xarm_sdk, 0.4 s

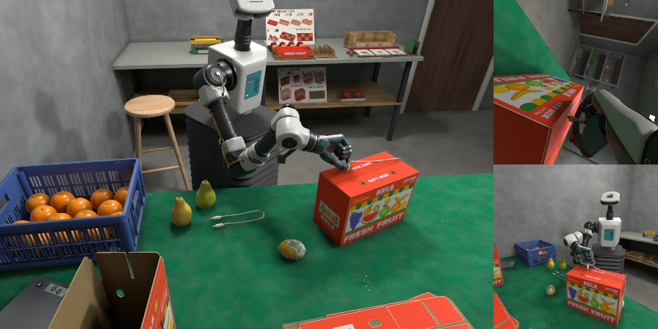R 636 -142 214, 86 15 -49, -20 98 -4, 0, tips 16 38 106, 18 59 109, 6 45 63, -10 43 56, -22 41 51. Base. Camera 1006 -974 781, -58 60 -55, 72 70 0
arm.set_servo_cartesian([636.2, -142.3, 213.8, -175.7, 60.6, -164.9])
arm.set_gripper_position(0)
arm.move_thumb(15.7, 38.3, 105.7)
arm.move_index(18.0, 59.1, 108.7)
arm.move_middle(6.4, 44.6, 62.9)
arm.move_ring(-10.1, 42.9, 55.8)
arm.move_little(-22.2, 41.4, 50.7)
base.move(0.0, 0.0, 0.0)

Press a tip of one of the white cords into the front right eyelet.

arm.set_servo_cartesian([636.2, -145.4, 201.2, -175.4, 59.9, -164.6])
arm.move_thumb(20.2, 55.0, 95.1)
arm.move_index(22.6, 41.5, 97.2)
arm.move_middle(6.3, 44.6, 63.5)
arm.move_ring(-10.3, 43.4, 55.7)
arm.move_little(-21.6, 41.4, 51.4)
